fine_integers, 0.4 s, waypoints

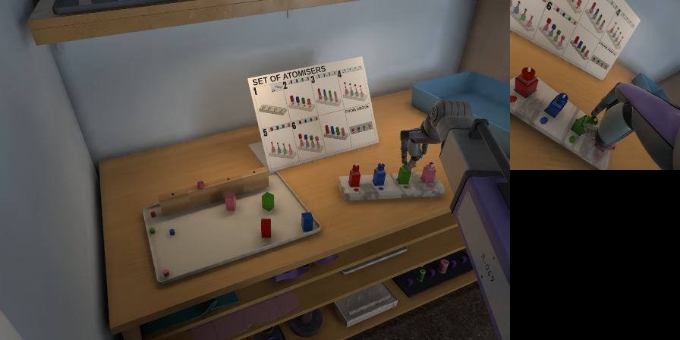R 526 -510 892, 0 0 -100, 77 -64 1, 4, tips 16 32 122, 15 65 122, 6 38 89, -9 32 81, -18 33 72. Base. Camera 170 331 1466, 63 -52 -57, -66 -75 -5
52602,-50990,89218,28416,13276,29,381,1557,3232,12183,1544,6454,12225,582,3770,8880,-858,3246,8140,-1776,3345,7170,0,0,0

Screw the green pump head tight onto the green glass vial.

52601,-50992,89225,28422,13264,29,115,16,3545,12187,2957,6170,12227,584,3746,8821,-857,3246,8140,-1766,3358,7181,-6,-3,-1
